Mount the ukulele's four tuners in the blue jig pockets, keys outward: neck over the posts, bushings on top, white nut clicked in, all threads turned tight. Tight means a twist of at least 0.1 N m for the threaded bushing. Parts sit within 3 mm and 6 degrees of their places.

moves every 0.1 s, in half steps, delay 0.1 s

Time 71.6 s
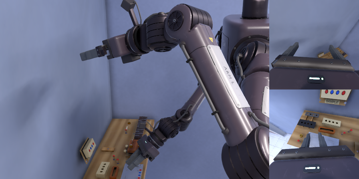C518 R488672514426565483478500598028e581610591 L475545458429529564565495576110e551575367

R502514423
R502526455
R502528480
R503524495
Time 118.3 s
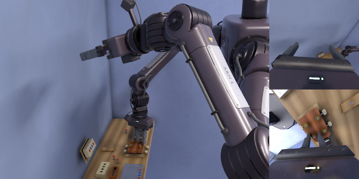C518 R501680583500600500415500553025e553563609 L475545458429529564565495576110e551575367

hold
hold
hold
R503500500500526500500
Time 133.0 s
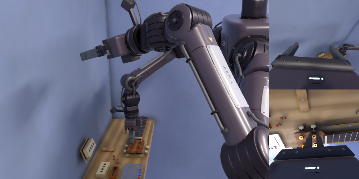C518 R491680585499600500536500593014e552572606 L475545458429529564565495576110e551575367

R502500499500618500500
R502498499498618501500
R502498499498618501500
R502498499498618501500
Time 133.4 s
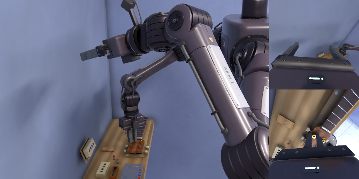C518 R491680585500600501595500530014e553576606 L475545458429529564565495576110e551575367

R502498499500618500500
R502498499500618500500e501514494
R500498497498618501500
R500498497498618501500
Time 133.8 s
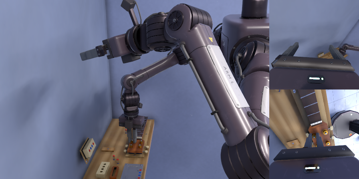C518 R491680585500600501583500445014e555579605 L475545458429529564565495576110e551575367

R500498497498618501500
R502498499500618500500
R502498499500618500500
R502498499498618501500
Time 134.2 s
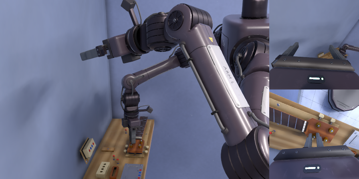C518 R491680585500600501509501400014e557584604 L475545458429529564565495576110e551575367

R500498500498618501500e502514493
R500498500498612501511
R502498499501572502500
R502498499501528502500
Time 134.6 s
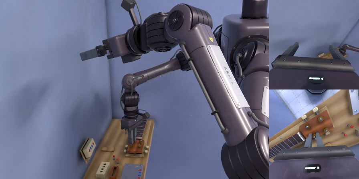C518 R491680585500600500433500426014e558587603 L475545458429529564565495576110e551575367

hold
hold
hold
hold
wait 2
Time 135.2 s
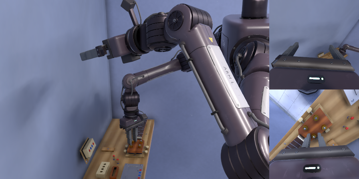C518 R491680585500600501429500430025e559587603 L475545458429529564565495576110e551575367

R503498500500450500500
R503498500500400500500
R500498500500384500500
R500498500500382500500e483480501
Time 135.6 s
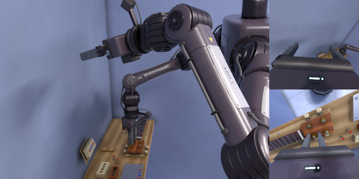C518 R491680585499600500479500402025e558585604 L475545458429529564565495576110e551575367

R502500499502382499500
R503498500502382499500
R503498500500382500500
R503498500500382500500
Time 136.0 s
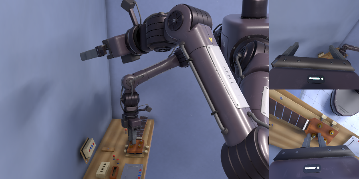C518 R491680585500600500563500423025e556581605 L475545458429529564565495576110e551575367

R503498500500380500500
R502498499500380500500e484478500
R502498499500382500500
R502498499500382500500
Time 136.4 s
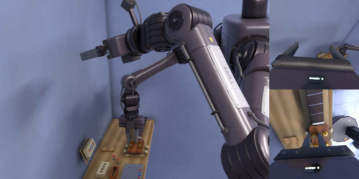C518 R491680585500600500600500502025e553576606 L475545458429529564565495576110e551575367

R503498500500382500500
R503498500501382502500
R503500500500382500500
R503498500500382500500e481482495
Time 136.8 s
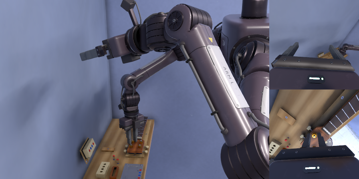C518 R491680585500600500561500579025e552573606 L475545458429529564565495576110e551575367

R502498499500382500500
R502498499500380500500
R502498499500382500500
R503498500500382500500
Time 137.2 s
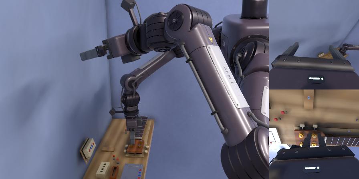C518 R491680585500600500477500597025e549568605 L475545458429529564565495576110e551575367

R503498500500382500500e481476492
R503498500500390500483
R500498500500430500500
R503500500
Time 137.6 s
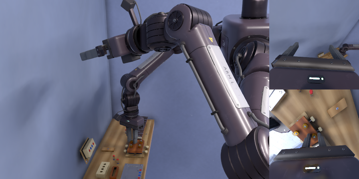C518 R491680585500600500417500556025e546564605 L475545458429529564565495576110e551575367

hold
R503498500500500500500
hold
R502498499500508500500
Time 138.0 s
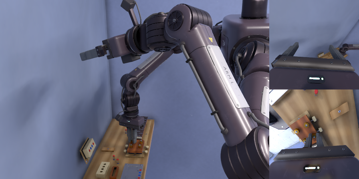C518 R491680585500600500416500554014e546564604 L475545458429529564565495576110e551575367

R502498499501550502500
R502498499501594502500
R503498500498614501500
R503498500498618501500
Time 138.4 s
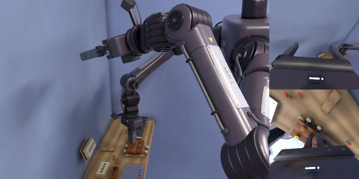C518 R491680585500600501460499592014e548567605 L475545458429529564565495576110e551575367

R503498500498618501500
R503500497500618500500
R503500497500618500500e502516496
R503498497500618500500
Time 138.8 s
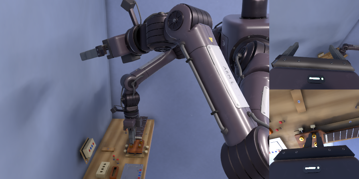C518 R491680585500600501547500588014e551572606 L475545458429529564565495576110e551575367

R503498497498618501500
R503498497498618501500
R503498497500618500500
R503498497500618500500
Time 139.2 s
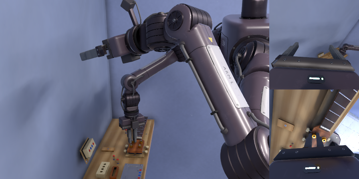C518 R491680585500600501598500519014e553576606 L475545458429529564565495576110e551575367

R502498499498618501500
R502498499498616501500
R502498499498618501500e501514494
R502498499498618501500
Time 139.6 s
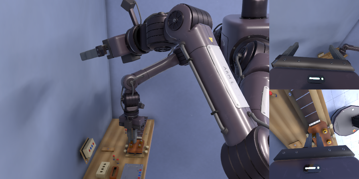C518 R491680585500600501576501436014e555580605 L475545458429529564565495576110e551575367

R502498499498618501500
R502498499500618500500
R502498499498618501500
R502498499498618501500
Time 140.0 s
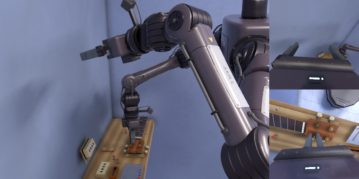C518 R491680585500600501498501400014e557584604 L475545458429529564565495576110e551575367

R502498499498618501500e501514492
R502498499498610501511
R502498499498570501500
R502498499500528500500
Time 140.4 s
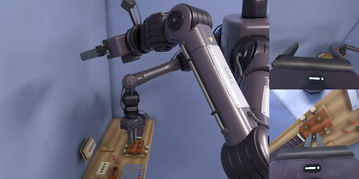C518 R491680585500600500431500428014e559587603 L475545458429529564565495576110e551575368

hold
hold
R503500500500500500500
hold
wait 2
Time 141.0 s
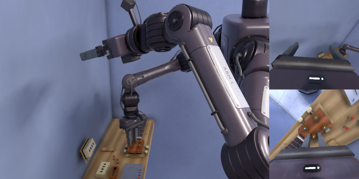C518 R491680585500600501429500430025e558587603 L475545458429529564565495576110e551575368

R502498499500450500500
R502498499500400500500
R503498500500384500500
R503498500500382500500
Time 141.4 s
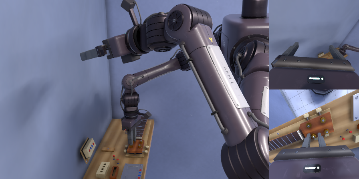C518 R491680585500600501479500402025e557585604 L475545458429529564565495576110e551575368

R503498500500382500500e485480504
R503498500500382500500
R503498500500382500500
R502498499500380500500
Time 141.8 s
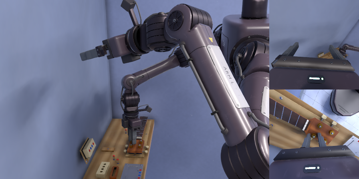C518 R491680585500600500563500423025e556581605 L475545458429529564565495576110e551575367

R500498500500380500500
R503498500500382500500
R503498500501382502500e484478500
R503498500501382502500
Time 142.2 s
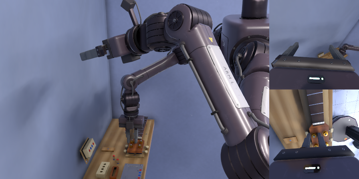C518 R491680585500600500600500502025e554577606 L475545458429529564565495576110e551575367

R503498500502382499500
R502498499502382499500
R502498499500382500500
R503500500500382500500
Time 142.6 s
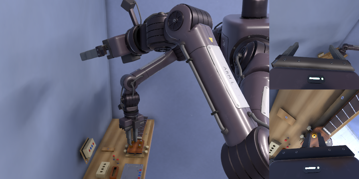C518 R491680585500600501561500579025e551573606 L475545458429529564565495576110e551575367

R503498500500382500500
R503498500500382500500e483478495
R502498499500382500500
R502498499500380500500
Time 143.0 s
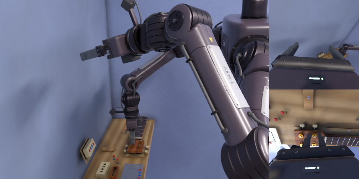C518 R491680585500600501477499597025e549568605 L475545458429529564565495576110e551575367

R503498500500382500500
R503498500500390500475
R503498500500430500500
hold
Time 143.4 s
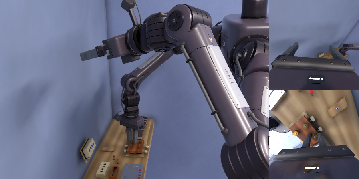C518 R491680585500600500417499556025e547565605 L475545458429529564565495576110e551575367

R503500500
hold
hold
R503500500500508500500
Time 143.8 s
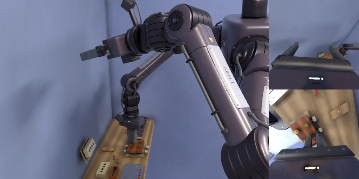C518 R491680585500600500416500555014e547565605 L475545458429529564565495576110e551575367

R503500500500550500500
R503500500500594500500
R503500500500614500500e504518499
R503500500500618500500
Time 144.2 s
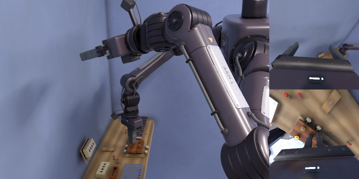C518 R491680585500600500461500592014e548568605 L475545458429529564565495576110e551575367

R503500500500618500500
R503500500500618500500
R504500499500618500500
R503500497501618502500
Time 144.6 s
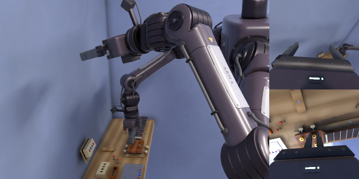C518 R491680585500600500547500588014e551572606 L475545458429529564565495576110e551575367

R503500497500618500500
R503500497498618501500e502516496
R503500497498618501500
R503500497498620501500
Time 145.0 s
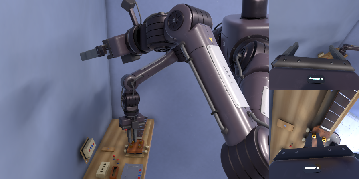C518 R491680585499600501598501519014e553576606 L475545458429529564565495576110e551575367

R503500497500620500500
R500500497499618498500
R500500497498618501500
R500498497498618501500
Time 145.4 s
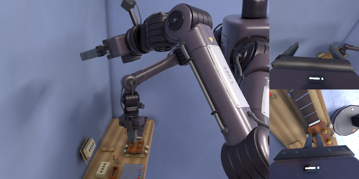C518 R491680585500600501576501434014e555580605 L475545458429529564565495576110e551575367

R500498497498618501500e502514493
R500498497498618501500
R500498497498620501500
R502500499500620500500
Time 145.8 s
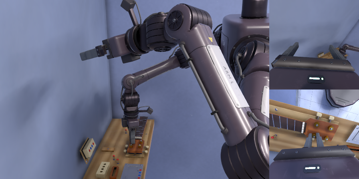C518 R490680585500600500496500400014e557584604 L475545458429529564565495576110e551575367

R504500499500618500500
R503498497498612501500
R503498497498570501500e500506497
R502498499500524500500
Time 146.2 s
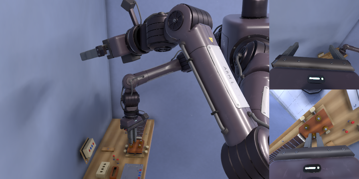C518 R491680585500600500430500429014e559587603 L475545458429529564565495576110e551575367

hold
hold
R500498500500500500512
hold
hold
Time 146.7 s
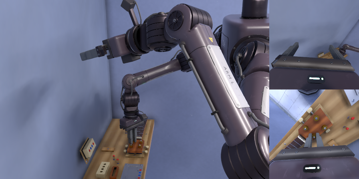C518 R491680585500600500429500430016e558587603 L475545458429529564565495576110e551575367

hold
R503498500500494500500
R504492499500456500500
R504484499501414502500
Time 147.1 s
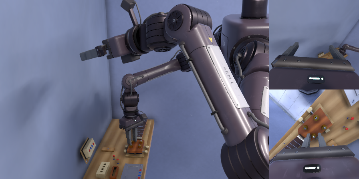C518 R491679585500600500439500421026e558586603 L475545458429529564565495576110e551575367

R503480500501394502500
R503482500500392500500
R502486499502392499500
R502488499502392499500
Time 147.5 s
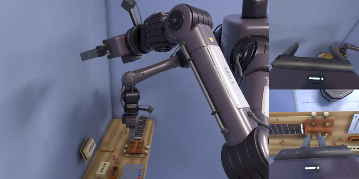C518 R491676585500600501515501401026e558582605 L475545458429529564565495576110e551575367

R501490494500390500500e487478503
R501492492500392500500
R501494489500392500500
R501498486502392499500
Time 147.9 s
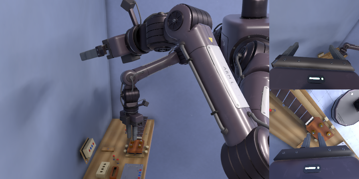C518 R490674583499600500583501444026e556578606 L475545458429529564565495576110e551575367

R502498483502392499500
R501498482500392500500
R501498482500390500500
R501498482500390500500
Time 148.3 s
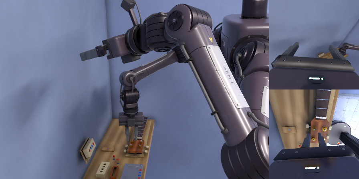C518 R490674579500600501597500523026e553576606 L475545458429529564565495576110e551575367

R501500482500392500500e479482494
R499500483500392500500
R499498483500392500500
R501498486500392500500
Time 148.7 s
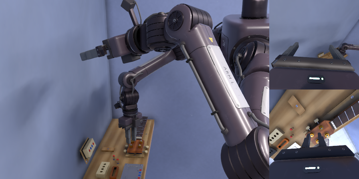C518 R490674575500600500550500587026e550572605 L475545458429529564565495576110e551575367

R501498489500392500500
R501500492500392500500
R502504496500392500500
R503508497500392500500
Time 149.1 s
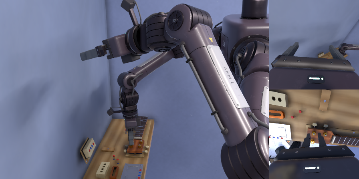C518 R490675574500600500470500595026e547569604 L475545458429529564565495576110e551575367

R502510499500392500500
R502510499500392500500e481482490
R503510500500392500500
R501510502500390500500
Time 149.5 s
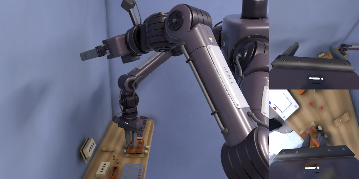C518 R489678573500600500410500544026e544566602 L475545458429529564565495576110e551575367

R501510502500390500500
R503506500500400500500
R503502500500438500500
R503500500500478500500
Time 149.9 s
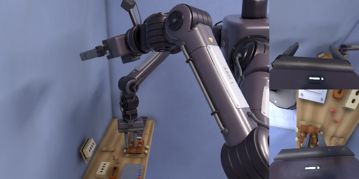C518 R489679573500600500403500477026e542563601 L475545458429529564565495576110e551575367

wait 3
R503500500500500500497
R501500502500500500482
hold
hold
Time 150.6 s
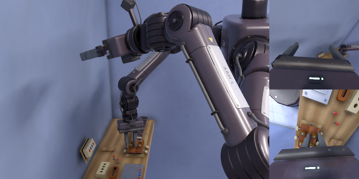C518 R489679573500600500403500476024e541563600 L475545458429529564565495576110e551575367

hold
hold
hold
R503498500500508500500
R502498499500548500500
